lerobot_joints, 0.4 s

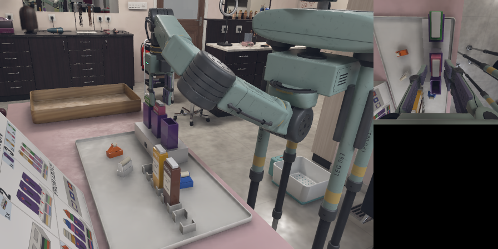R joints -1 113 67 109 60 102 -12, 421 -355 1037, 0 0 -100, -97 26 0, 38. Torso joints 618. Base. Camera 978 371 1343, -63 -67 -40, -74 67 5
{"j1.pos": -0.6, "j2.pos": 113.4, "j3.pos": 67.0, "j4.pos": 109.5, "j5.pos": 60.0, "j6.pos": 101.8, "j7.pos": -11.9, "grip.pos": 32, "t1.pos": 617.8, "forward.pos": 0.0, "left.pos": 0.0, "turn_left.pos": 0.0}

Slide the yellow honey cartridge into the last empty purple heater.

{"j1.pos": -2.9, "j2.pos": 113.9, "j3.pos": 64.7, "j4.pos": 108.7, "j5.pos": 58.6, "j6.pos": 103.8, "j7.pos": -10.2, "grip.pos": 40, "t1.pos": 617.8, "forward.pos": 0.0, "left.pos": 0.1, "turn_left.pos": 0.0}
